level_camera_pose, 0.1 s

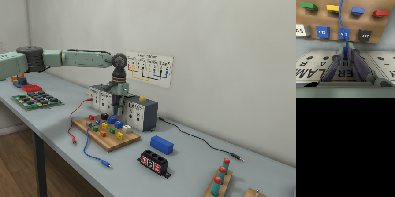R -120 325 861, 0 100 1, -76 0 65, 10. Base. Camera 392, 2 27 96, 100 -9 0
R470581465500600501424500565010 B500500500

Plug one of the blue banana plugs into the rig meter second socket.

R472581467502600502424500565000
